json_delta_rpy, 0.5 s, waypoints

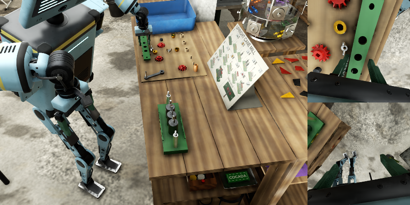R 408 -303 389, 0 0 -100, 0 -100 0, 110. L 105 628 57, 0 1 -100, -82 -57 -1, 50. Base. Camera 901 -670 1012, -35 61 -71, 88 47 -4

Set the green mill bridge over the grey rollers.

{"right": {"position": {"x": -0.3, "y": -0.1, "z": 0.0}}, "left": {"position": {"x": -0.2, "y": 2.5, "z": -27.8}, "rotation": {"roll": -0.5, "pitch": -0.6, "yaw": -0.5}}, "base": {"forward": 0.1, "left": 0.0, "turn_left": 0.0}}
